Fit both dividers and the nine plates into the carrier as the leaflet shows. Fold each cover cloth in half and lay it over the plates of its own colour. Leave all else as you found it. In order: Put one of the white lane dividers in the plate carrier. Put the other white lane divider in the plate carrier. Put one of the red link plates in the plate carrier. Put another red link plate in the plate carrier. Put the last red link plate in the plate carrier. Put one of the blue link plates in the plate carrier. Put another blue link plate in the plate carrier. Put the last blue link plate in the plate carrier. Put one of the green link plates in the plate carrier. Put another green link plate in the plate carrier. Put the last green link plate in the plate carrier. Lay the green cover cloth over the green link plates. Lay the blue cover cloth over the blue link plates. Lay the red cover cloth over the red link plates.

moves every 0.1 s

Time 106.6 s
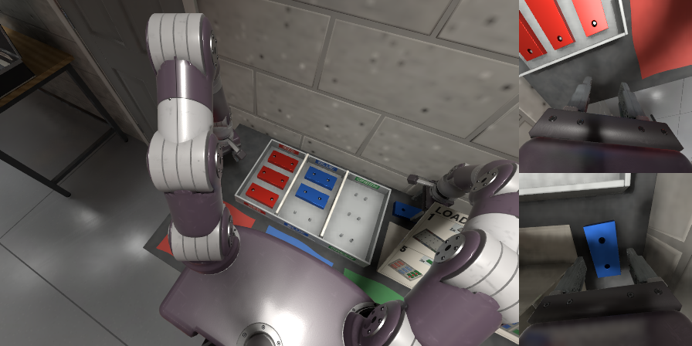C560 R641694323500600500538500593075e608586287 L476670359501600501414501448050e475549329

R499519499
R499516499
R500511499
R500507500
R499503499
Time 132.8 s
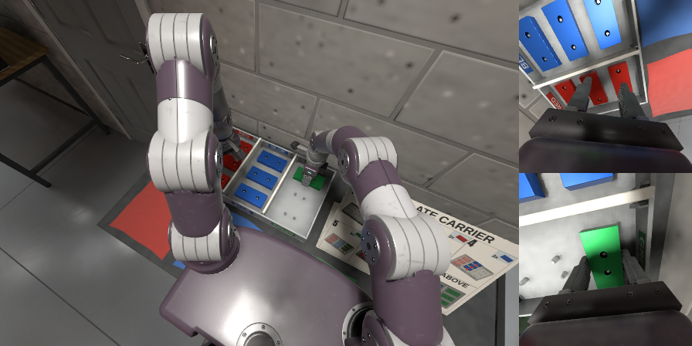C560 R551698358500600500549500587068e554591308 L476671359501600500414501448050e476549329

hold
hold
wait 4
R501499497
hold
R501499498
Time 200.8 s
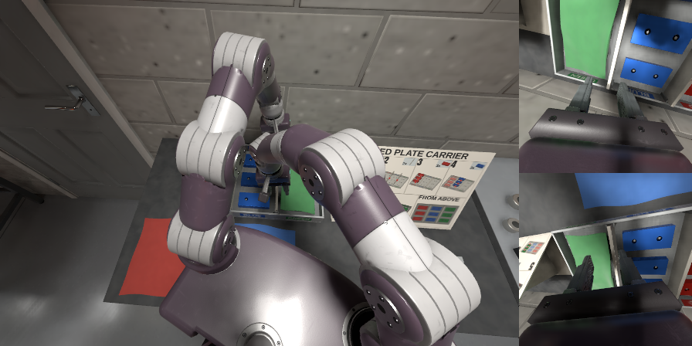C560 R518670330521598498403521508046e530565287 L523671379521598498403521508046e496561337

B495501500
B485503500
B474505500
L498497495501500500500 B465507499
B456509499
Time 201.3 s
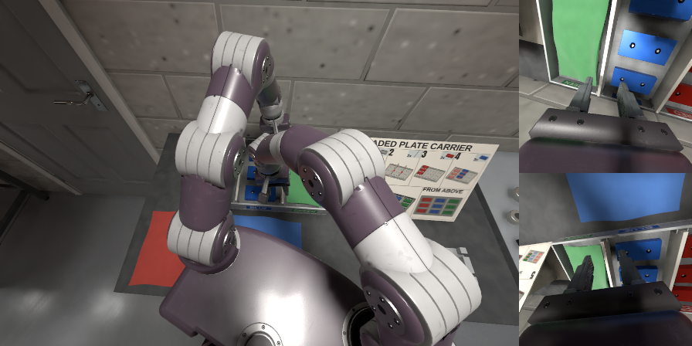C560 R518670329521598498403521508046e531565288 L523671378521598499402521508046e497560338

B447510499
B441512499
B436513499
B433513500
L500499499 B432513500
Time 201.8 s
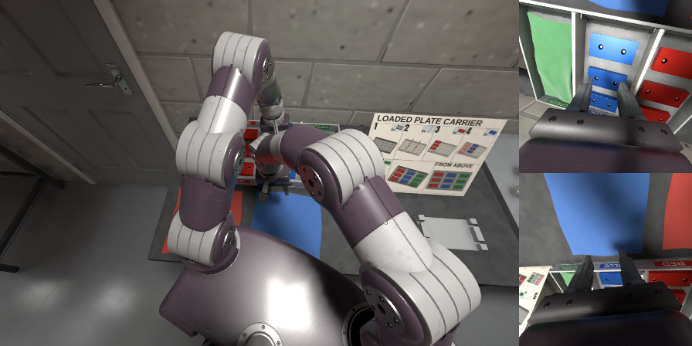C560 R518670329521598498403521508046e532565290 L523671379521598499402521508046e498560340

B432513499
B434513499
B438512499
B444511499
B451510499
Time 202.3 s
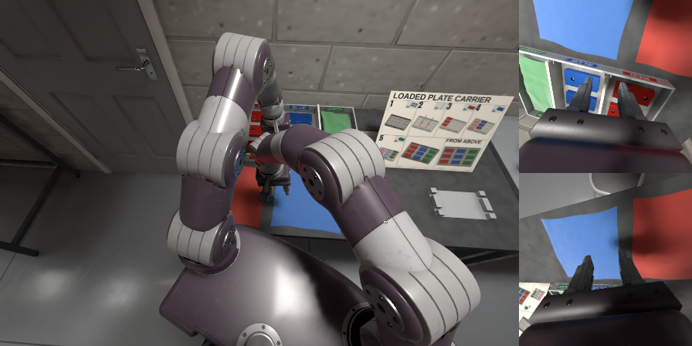C560 R519670330521598498403521508046e530565288 L524671379521598499403521508046e497561338

B460508500
B470506500
B480504500
B490502500
hold
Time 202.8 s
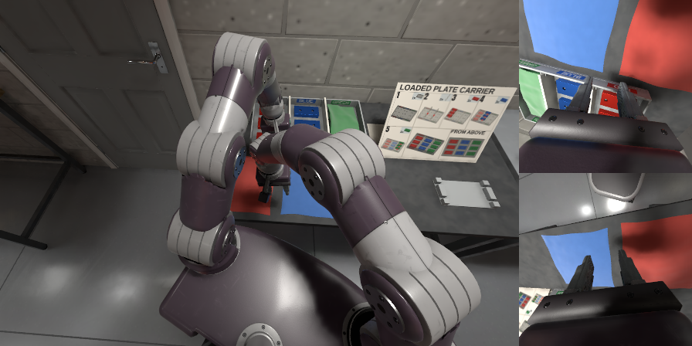C560 R519670330521598498403521508046e531565288 L524671379521598499403521508046e497561338

hold
hold
hold
hold
hold
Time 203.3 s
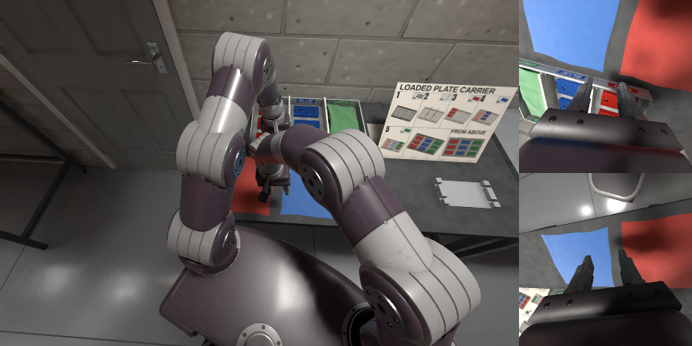C560 R518670330521598498403521508046e530565288 L523671379521598499402521508046e496560337

hold
hold
R504502498500500501500 L505501499500500501500
R508504497 L509504498
R513507497501501502500 L514507497501501502500
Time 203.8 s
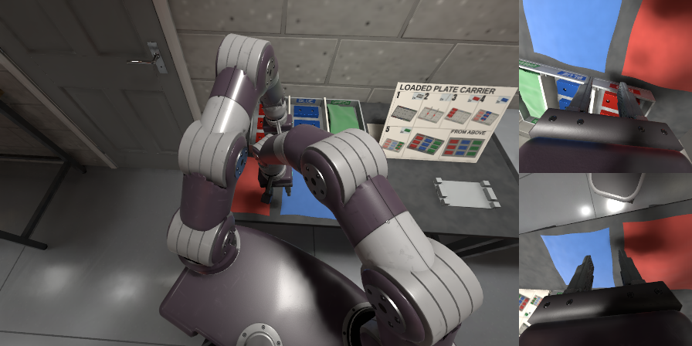C560 R521671329520598498402520508046e531565288 L526673379520598499402520508046e498561338

R517510497501501503500 L518510497501501503500
R522513497501501505500 L524513496500501504500
R526516496500501505500 L527515496500501505500
R527516496501501505500 L529516496501501505500
R526516496501502505500 L530515497501501505500
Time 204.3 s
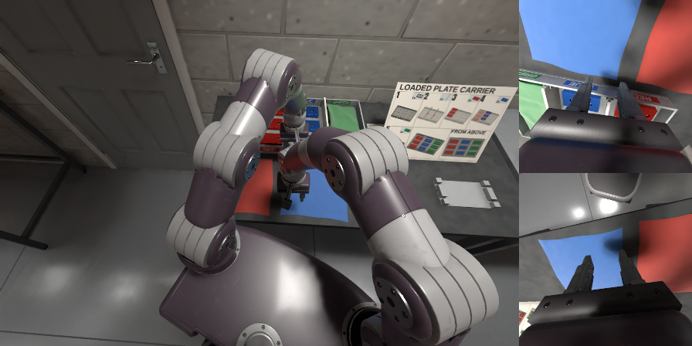C560 R531679328512599498401512510046e538566290 L537680377512599499401512510046e508569338

R526516496501502505500 L529515496501502505500
R527517496501501505500 L529516496501502504500
R527517496501501505500 L529516496501501504500
R527516496501501504500 L529516496501501504500
R525517496501501504500 L528517497501501504500
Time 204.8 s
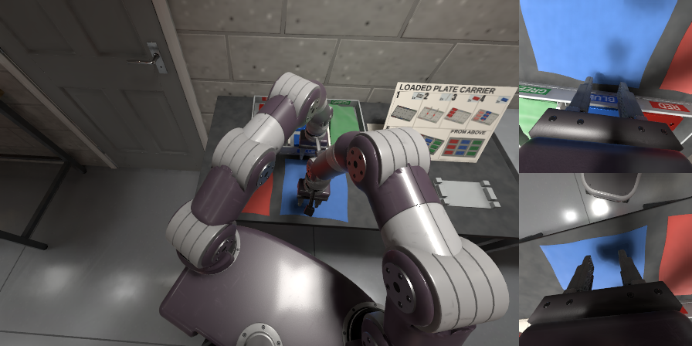C560 R546689327502600500401502513046e549569294 L554690375502600500401502513046e520581337

R521518496501501503500 L524518497501501503500
R516516497 L518516498
R511513498 L511514499
R507510499 L507510499
R504507499500500500500 L505507499
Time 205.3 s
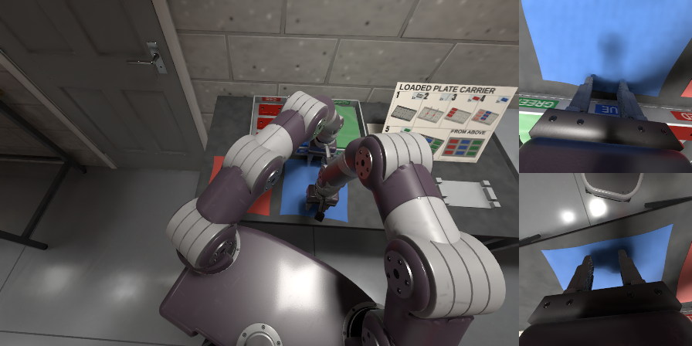C560 R553696326500600500401500514046e555575297 L561698375500600500401500513046e527592337

R502504499 L502503499500500500500
R501501499
hold
hold
L500499499
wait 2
R499499500
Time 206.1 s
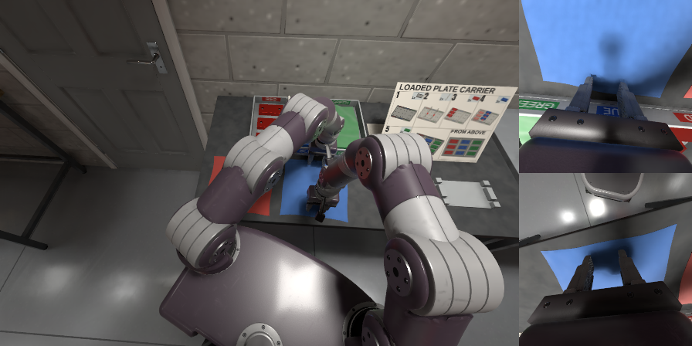C560 R553697326500600500401500514046e555576297 L562699375500600500401500513046e527593337

hold
hold
hold
R500503499 L499503499
R499506498 L498507499
R499508498 L498509499
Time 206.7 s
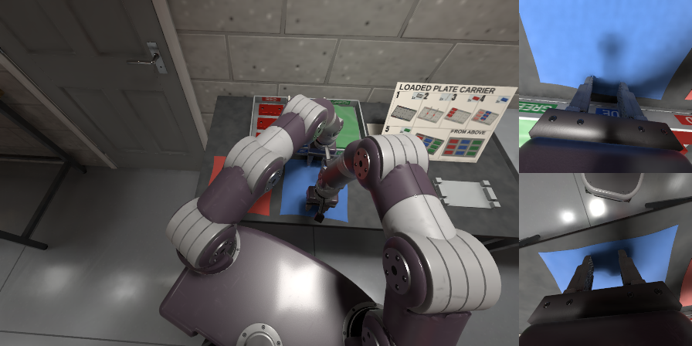C560 R553699326500600500401500514046e555577298 L561701375500600500401500513046e527594337

R499508499 L499508499
hold
R500501499
L499499499
hold
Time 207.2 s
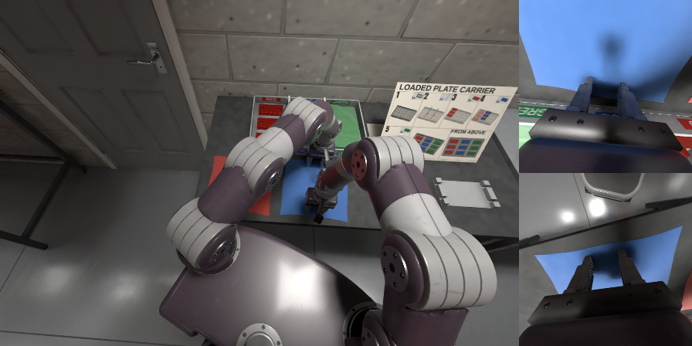C560 R553701326500600500401500514046e555579299 L561703375500600500401500513046e527596337

hold
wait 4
L499500499
R500501499
L500501499
R500501499 L500501499
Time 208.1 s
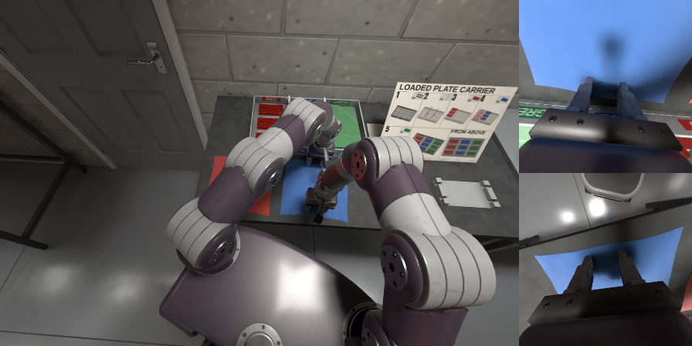C560 R553702326500600500401500514046e555580299 L561703375500600500401500513046e527596337

R500501499
R499502499 L499500499
R499502499 L500501499
R500502499 L500502499
R500501499500500500494 L500501499500500500496
